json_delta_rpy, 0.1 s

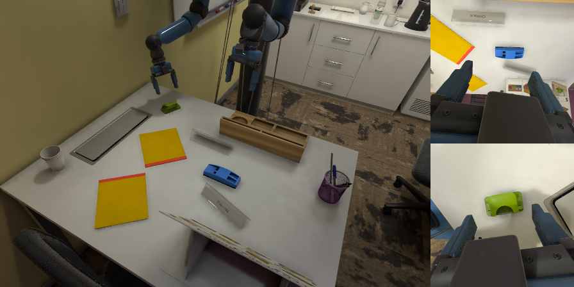R 498 -209 430, 14 36 -92, 93 -36 0, 94. L 592 229 651, 25 0 -97, 10 99 3, 94. Base. Camera 1384 570 1144, -64 -35 -68, -51 86 3

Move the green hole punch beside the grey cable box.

{"right": {"position": {"x": 2.0, "y": 3.5, "z": -11.1}, "grip": 0.96}}
